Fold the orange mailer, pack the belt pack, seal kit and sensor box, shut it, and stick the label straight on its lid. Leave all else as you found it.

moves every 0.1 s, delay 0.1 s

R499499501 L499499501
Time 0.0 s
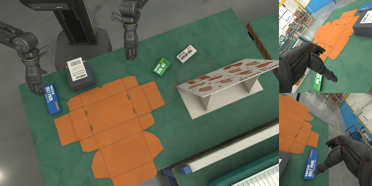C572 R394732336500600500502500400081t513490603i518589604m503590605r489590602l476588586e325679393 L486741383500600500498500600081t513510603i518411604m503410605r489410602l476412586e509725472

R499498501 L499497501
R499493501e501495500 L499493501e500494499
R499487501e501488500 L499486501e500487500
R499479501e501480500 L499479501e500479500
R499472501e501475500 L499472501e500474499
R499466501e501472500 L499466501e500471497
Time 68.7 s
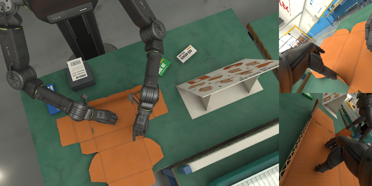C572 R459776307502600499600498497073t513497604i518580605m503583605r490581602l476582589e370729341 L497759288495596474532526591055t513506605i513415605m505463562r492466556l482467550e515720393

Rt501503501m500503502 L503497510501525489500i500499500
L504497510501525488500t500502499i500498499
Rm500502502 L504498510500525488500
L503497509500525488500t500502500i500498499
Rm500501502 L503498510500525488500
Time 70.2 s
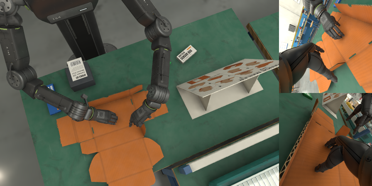C572 R459776307501600499600498497073t513496604i518580605m503583605r490581602l476582589e371729341 L500755298511595472591501541061t513511603i513411604m505463562r492466556l482467550e520711390

hold
Rt500508501m500497503 Lm500500501
Li502500500m500499510r500501504l501500501
Li503500500m499490527r499499521l501502512
Rm500496502 Li504499500m498465539r498477542l499492532
Rt500509500 Lm499454531r498450540l495465539
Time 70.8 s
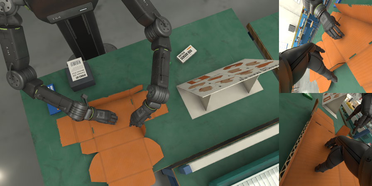C572 R459776307502600499600498497073t513497604i518580605m503583605r490581602l476582589e371729341 L500755298511595472591501541061t513511603i514413605m505462575r491468563l483468553e520711390

Rm500495502 Li502497499m500463514r499450523l493448523
Lm500480501r500471505l495458504
Rm500494503 Lm500489499r500488499l499479495
Rt500510501 Lr500492499l501492497
Rm500493503 L501503499t500495501i500506500m500508500r500503499l501515503
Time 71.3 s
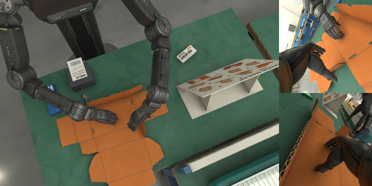C572 R459776307501600499600499497073t513497604i518580605m503583605r490581602l476582589e371728341 L500755298511595472591501541081t513511603i517412605m504412605r490415603l476417588e520711390

Rm500492503 L501506499t500489501i500511500m500513500r500510499l500520505
L501509498t500486501i500512500m500512500l500505502
Rm500491503 L500512498t500487500i500511500m500512500r500510500l500499500
Rt501511502 L500513498t500488500i500513500m500512500r500512500l500504500
Rm500491503 L500513498500500499500t500487500i500512500m500512500r500512500l500512500
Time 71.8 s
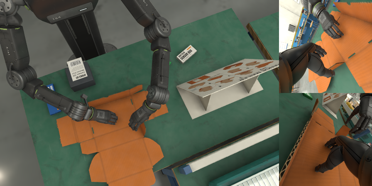C572 R459776307502600499600498497073t513497604i518580605m503583605r490581602l476582589e371729341 L500758298511595472591501541054t513495604i517428605m504428605r490426602l477428592e519712390

Rm500490503 L501513499499500499500t500488500i500512500m500512500r500512500l500512500
Rt501512502 L501513499t500490500i500512500m500512500r500512500l500511500
L501513498t500490500i500511500m500511500r500512500l500505500
Rt501513501 L500512498t500490500i500505500m500505500r500505500l500505500
Rm501490502 L500510498t500498500m500501500r500505500
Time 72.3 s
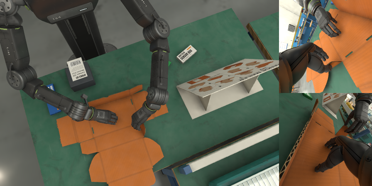C572 R459776307502600499600498497073t513496605i518580605m503582605r490581602l476582589e371729341 L501762298512595471591501541019t513478605i517447605m504447605r490445602l476444592e518714390

Lt501492498i500506499m500503499
Rt501514501m501489502 Lt502482493i500512496m500507498
Lt503473488i500517494m500510497
L500502499t502479490i500511495
Rt500515501m500488502 Lt502482490i499513494m500506497r500507500l500507500
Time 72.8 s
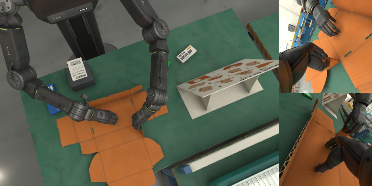C572 R459776307502600499600498497073t513496604i518580605m503582605r490581602l476582589e371729341 L500764297512595471591501541000t514465601i518455604m504452604r490449602l476447592e517714390

Lt502481491i498514494m500508497r500508500l500508500
Rt500516501 Li498515494r500510498l501507500
Lt503479489m501508497r501506497l502503499
Rm501487502 Lt504477488r501506498l502503499
Rt501516501 L500502498500499500500
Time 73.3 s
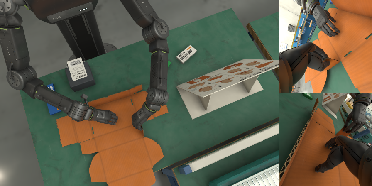C572 R459776307502600499600498497072t512497604i518580605m503582605r490581602l476582589e371729341 L500764298512595471591501541000t513466602i518457604m504455604r489454603l476453592e517714390

Rm501486502 Lm500505498r500504498l500501500
Rt501517501
hold
L500502501499501500500l501502499
Rm501485502 L499501504498504499500
L498501508496506498500
Rt501517501 L497501510495508497500
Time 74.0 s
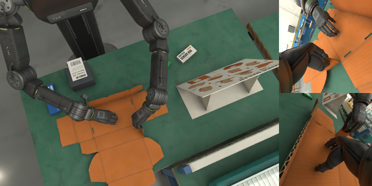C572 R459776307502600499600498497072t513497604i518580605m503582605r490581602l476582589e371728341 L500764298512595470592501540000t514466602i519457604m504455604r489454602l476453592e518715390

Rm501484502 L496502512493507497500
L495504514492505496500e513506522
Rm500484502 L493506516491503496500
Rt500518501 L493508518490501496500
Rm500483501 L490511519490499497500i498514492r501501500l500501500
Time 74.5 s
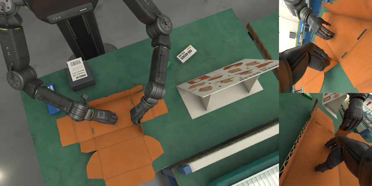C572 R459776307502600499600498497072t513497604i518580605m504582605r490581602l476582589e371728341 L499764303515590459595499532000t513466602i519456604m504455604r489455602l477454592e522717397

L488514520492496497500
L487517519494492498500
L487519516497490499500
L487520512499489500500
Rm501483501 L489519508500488500500
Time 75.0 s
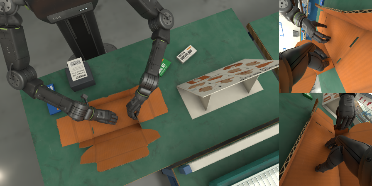C572 R459776307501600499600499497071t512498604i518580605m503582605r490581602l476582589e371728341 L495768309521585451592499539000t511466602i517456604m504455604r490454602l477454592e524721408

L490518505501488501500
Rm501482501 L492515502501488501500t507478488l500502499
L493514501501488501500
Rt502518502 L495512500501488500500
Rt502517502 L496511499501490500500
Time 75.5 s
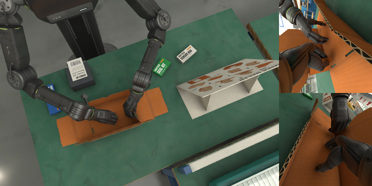C572 R459776307501600499600499497071t512498604i518580605m503582605r490581602l476582589e371728341 L491772311529584455585500553000t512465602i517455604m504455604r490455602l477455591e522726411

hold
Rm501482501
Lt507479489i500516492m500505497l499500500
Rt502516501
L500504499
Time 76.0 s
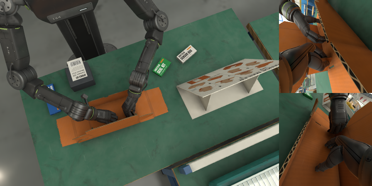C572 R459776307501600499600499497071t512498605i518580605m504581605r490581602l476582589e371728341 L491774311532584457581500559000t513465602i516455604m503455604r490455602l477455591e519728412

hold
Rt502515501m500482501 L500505499t506484493i500512495m501504499r500501500
L500507499t506488496i501510496m501503500
L500509499t505491497i501509497m500502500r499500500
Rt502515501 L500510499t505493497i501508496l501500500
